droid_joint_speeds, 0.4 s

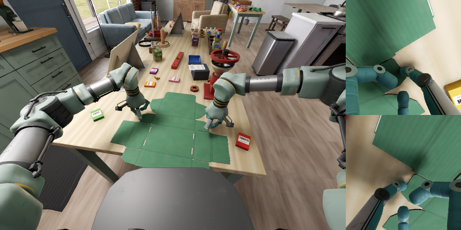R joints 101 37 -116 103 -108 80 141, 496 -192 796, 1 2 -100, 19 98 2, 11, tips 0 -2 148, 17 10 108, -16 10 108. L joints 77 30 -77 82 -140 115 91, 569 176 796, 0 -1 -100, 19 98 -1, 10, tips 0 1 148, 17 -9 109, -16 -10 108. Torso joints 262. Base. Head 0 47. Camera 104 0 1297, 68 0 -73, 0 -100 0

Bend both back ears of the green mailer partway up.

[-0.26, 0.46, 0.34, 0.10, 0.29, -0.49, -0.24, 0.92, 0.000, 0.003, -0.002, 0.000, 0.000, 0.000, 0.000, 0.000, 0.000, -0.25, 0.16, 0.44, -0.18, 0.49, -0.22, -0.29, 0.92, 0.000, -0.001, -0.002, 0.000, 0.000, 0.000, 0.000, 0.000, 0.000, 0.000, 0.000, 0.000, 0.000, 0.00, 0.00]
